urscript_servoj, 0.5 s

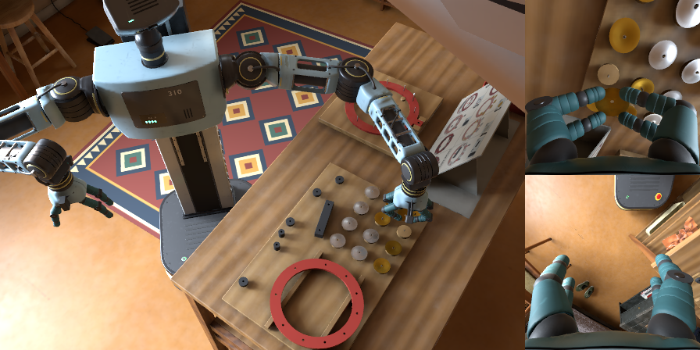R joints 90 72 -69 133 103 -105 -27, 356 -240 216, 0 0 -100, 0 100 0, 112, tips 19 -66 131, 19 66 131, -19 66 131, -19 -66 131. L joints 48 80 -51 72 84 -85 56, 441 587 67, 1 0 -100, -39 -92 0, 15, tips 19 15 109, 19 -16 110, -19 -16 109, -19 15 109. Torso joints 637. Base. Camera 1079 186 1248, -58 3 -81, 15 99 -7
servoj([1.5629, 1.2481, -1.2099, 2.3133, 1.8024, -1.8261, -0.4776]) # right
rq_move(0) # right
set_thumb([0.019, -0.066, 0.131]) # right
set_index([0.019, 0.066, 0.131]) # right
set_middle([-0.019, 0.066, 0.131]) # right
set_ring([-0.019, -0.066, 0.131]) # right
servoj([0.8451, 1.4012, -0.8818, 1.2538, 1.4735, -1.4884, 0.9854]) # left
rq_move(221) # left
set_thumb([0.019, 0.015, 0.109]) # left
set_index([0.019, -0.016, 0.110]) # left
set_middle([-0.019, -0.016, 0.109]) # left
set_ring([-0.019, 0.015, 0.109]) # left
set_torso([0.637])
set_base([0.000, 0.000, 0.0000])

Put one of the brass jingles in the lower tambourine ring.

servoj([1.5622, 1.2466, -1.2106, 2.3112, 1.8007, -1.8256, -0.4784]) # right
servoj([0.7263, 1.9258, -1.1156, 1.6052, 1.8451, -1.1988, 0.8518]) # left
rq_move(255) # left
set_thumb([0.019, 0.012, 0.108]) # left
set_index([0.019, -0.011, 0.107]) # left
set_middle([-0.019, -0.012, 0.107]) # left
set_ring([-0.019, 0.012, 0.107]) # left
set_base([0.000, 0.000, -0.0004])
